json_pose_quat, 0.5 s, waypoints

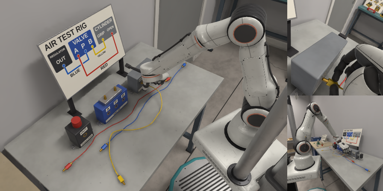R 556 196 52, 21 12 -97, 55 -84 1, 0, tips 25 51 155, 29 79 157, 9 64 89, -14 62 79, -31 60 71. Base. Camera -209 670 957, 58 -34 -74, -51 -86 0
{"arm": {"position": [0.556, 0.196, 0.052], "rotation": [0.027, -0.952, -0.284, -0.116], "gripper": 0.000, "thumb": [0.025, 0.051, 0.155], "index": [0.029, 0.079, 0.157], "middle": [0.009, 0.064, 0.089], "ring": [-0.014, 0.062, 0.079], "little": [-0.031, 0.060, 0.071]}, "base": [0.000, 0.000, 0.000]}

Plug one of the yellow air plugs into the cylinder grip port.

{"arm": {"position": [0.555, 0.199, 0.049], "rotation": [0.027, -0.951, -0.285, -0.116], "thumb": [0.029, 0.061, 0.150], "index": [0.028, 0.068, 0.151], "middle": [0.009, 0.064, 0.087], "ring": [-0.015, 0.063, 0.078], "little": [-0.031, 0.061, 0.071]}}
